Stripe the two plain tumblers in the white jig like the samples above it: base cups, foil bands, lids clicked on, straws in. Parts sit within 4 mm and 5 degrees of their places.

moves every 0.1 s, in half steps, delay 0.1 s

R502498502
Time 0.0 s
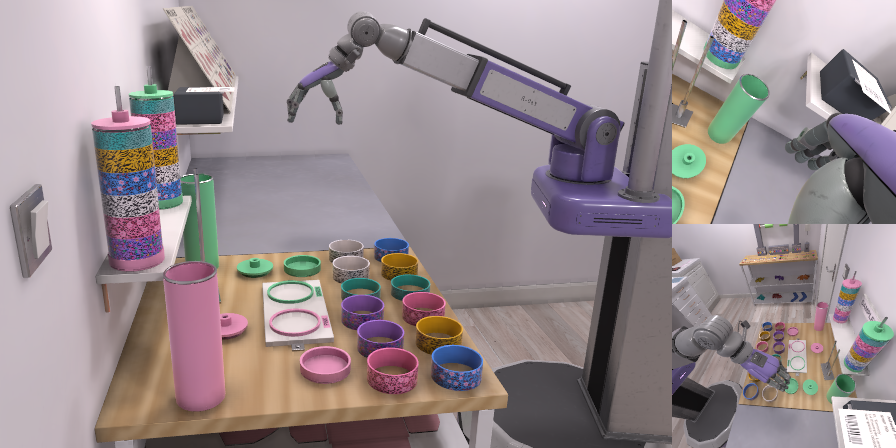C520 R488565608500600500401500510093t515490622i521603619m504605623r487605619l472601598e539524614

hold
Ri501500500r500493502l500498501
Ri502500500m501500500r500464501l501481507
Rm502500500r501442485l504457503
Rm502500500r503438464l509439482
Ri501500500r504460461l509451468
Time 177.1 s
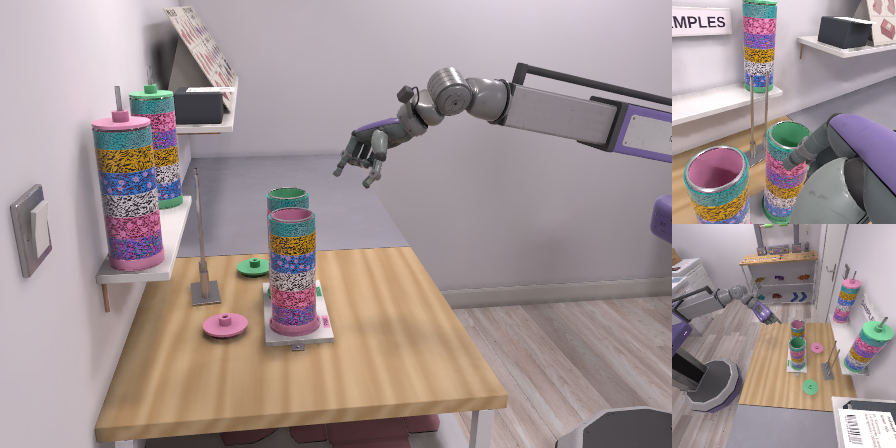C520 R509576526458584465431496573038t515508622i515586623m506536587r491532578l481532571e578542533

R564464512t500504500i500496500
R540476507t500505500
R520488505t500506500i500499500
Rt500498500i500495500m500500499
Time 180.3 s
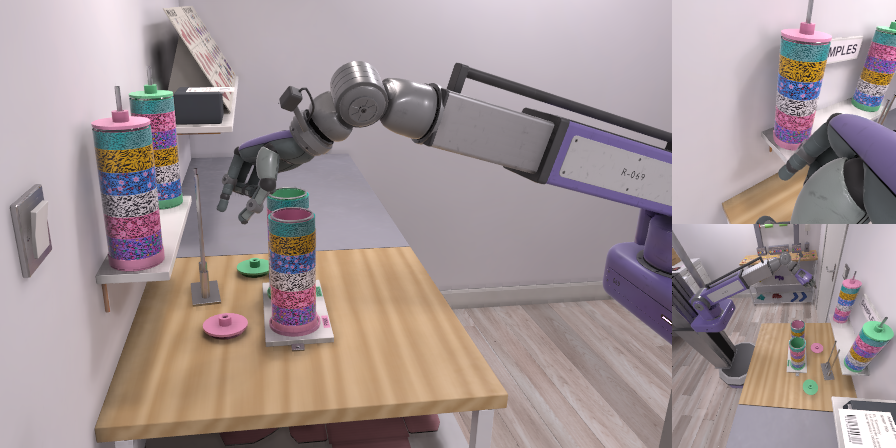C520 R467567449459584465431496572019t515521622i515573623m506536587r491531578l482532570e532536457

R498528529499518504500
R496544541500528506500
R493552549499534508500
R493558550499538508500
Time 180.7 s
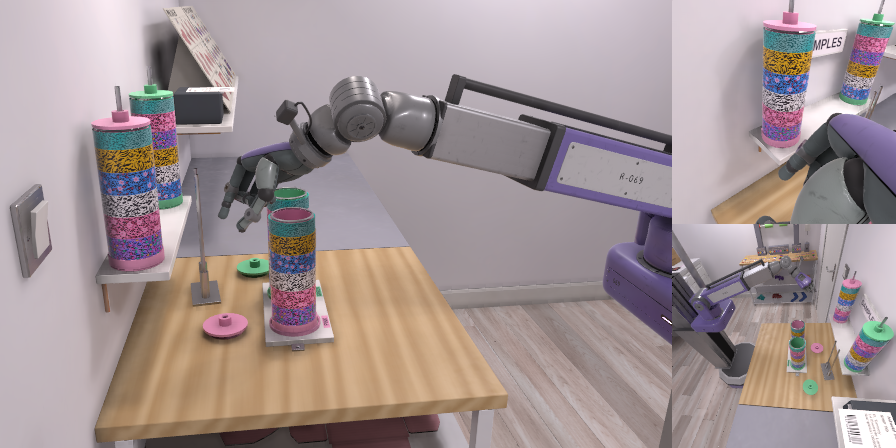C520 R466573454453583469439495579019t515521622i515573623m506536587r491531578l482532570e532541457

R492560552499538508500
R492560552499538508500
R490558552499538508500
R491556550499538508500
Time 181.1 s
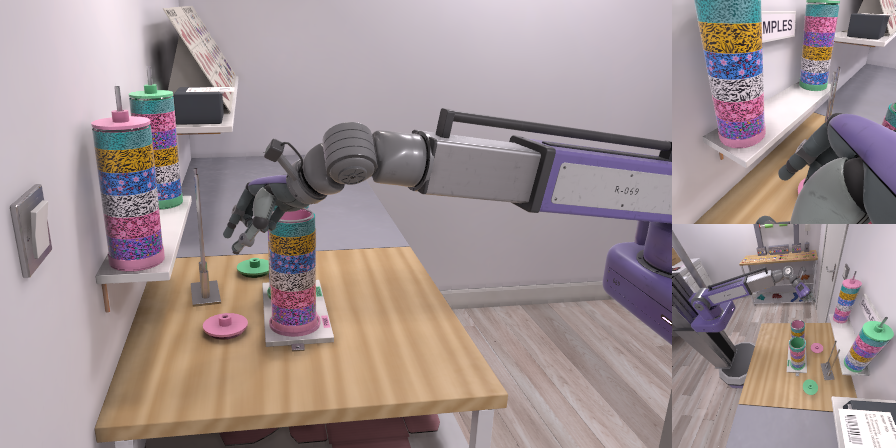C520 R464583463443580481459493591019t515521622i515573623m506536587r491531578l482532570e530553457

R491558550499538508500
R493560550499538508500
R491558550499536508500
R490558552499536508500
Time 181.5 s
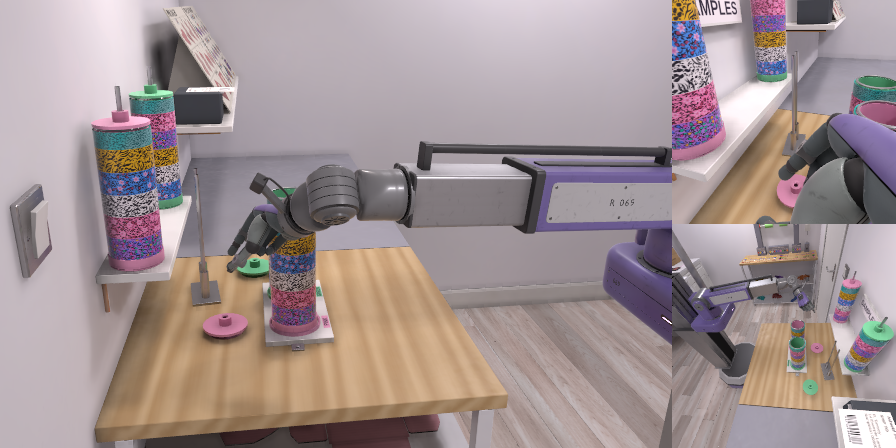C520 R461597475434575498488492599019t515521622i515573623m506536587r491531578l482532570e524566456

R490558552497538508500
R491558550497538508500
R489558549499538508500
R488558551499538508500
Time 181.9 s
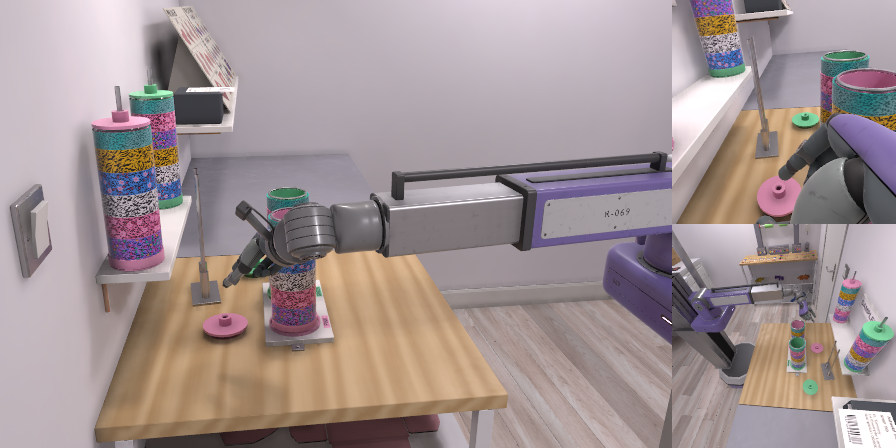C520 R459609486432571515515494599019t515521622i515573623m506536587r491531578l482532570e516577458

R488558551499536508500
R489556549497536508500
R489558549497536508500
R488558551497538508500
